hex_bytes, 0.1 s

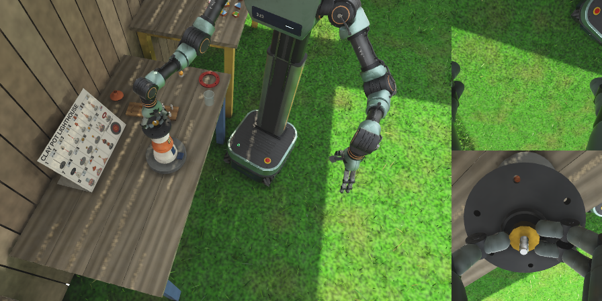R -304 1148 797, 0 100 0, 74 0 67, 24, tips 0 -25 129, 12 17 131, -12 15 131. L 459 1106 540, -1 100 0, -3 0 100, 126, tips 0 79 143, 12 -78 144, -12 -78 144. Base. Camera 1444, 0 87 50, 100 0 0

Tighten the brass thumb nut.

800800800800801A74F308008567DA8007BE7DA8007C47DD800800800800800800000800800800800800800800800800800800800
